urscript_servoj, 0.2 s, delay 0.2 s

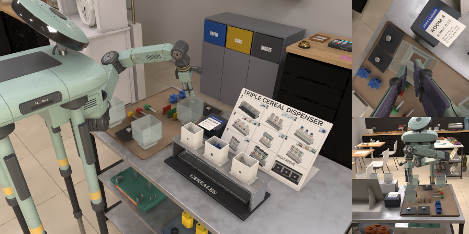R joints -46 105 68 108 84 97 -11, 720 -90 205, 30 -2 -95, -78 -58 -23, 13. Torso joints 611. Base. Camera -250 -961 892, 59 59 -54, 71 -71 0
servoj([-0.7954, 1.8267, 1.1901, 1.8914, 1.4695, 1.6982, -0.1859])
rq_move(227)
set_torso([0.611])
set_base([0.000, 0.000, 0.0000])

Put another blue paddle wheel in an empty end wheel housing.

servoj([-0.9344, 1.7515, 1.2223, 1.8439, 1.5981, 1.6130, 0.2437])
